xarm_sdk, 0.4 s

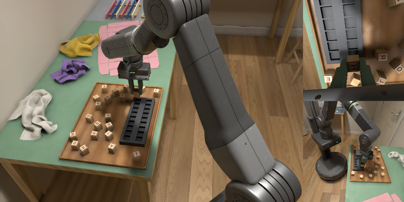R 633 -31 876, 0 0 -100, 71 71 0, 21. Base. Camera -50 338 1552, 61 -39 -69, -58 -82 -5
arm.set_servo_cartesian([633.3, -31.2, 876.4, -179.9, -0.1, 134.9])
arm.set_gripper_position(160)
base.move(0.0, 0.0, 0.0)

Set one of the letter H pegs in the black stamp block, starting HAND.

arm.set_servo_cartesian([633.3, -31.8, 853.9, -179.9, -0.1, 134.9])
arm.set_gripper_position(0)
